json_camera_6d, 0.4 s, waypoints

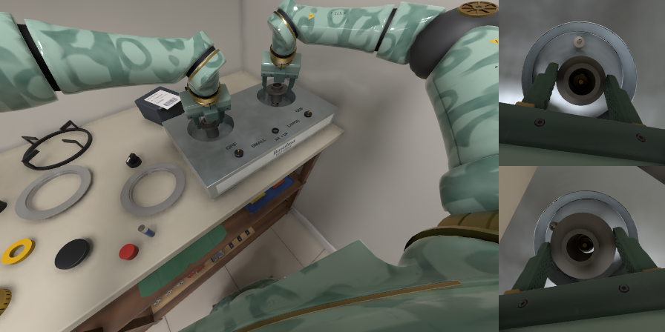R 97 -275 583, 5 23 97, 99 10 -8, 75. L -119 -133 497, -16 25 96, 92 -31 23, 57. Base. Camera 404, 0 -60 -80
{"right": {"position": [0.097, -0.275, 0.583], "rotation": [0.119, -0.967, 0.227, 0.991, 0.104, -0.080], "gripper": 0.075}, "left": {"position": [-0.119, -0.133, 0.497], "rotation": [-0.352, -0.918, 0.184, 0.923, -0.308, 0.231], "gripper": 0.057}, "base": [0.000, 0.000, 0.000]}

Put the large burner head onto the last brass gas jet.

{"right": {"position": [0.097, -0.275, 0.583], "rotation": [0.119, -0.967, 0.227, 0.991, 0.104, -0.080], "gripper": 0.062}, "left": {"position": [-0.119, -0.133, 0.499], "rotation": [-0.353, -0.917, 0.186, 0.923, -0.308, 0.232], "gripper": 0.072}, "base": [0.000, 0.000, 0.000]}
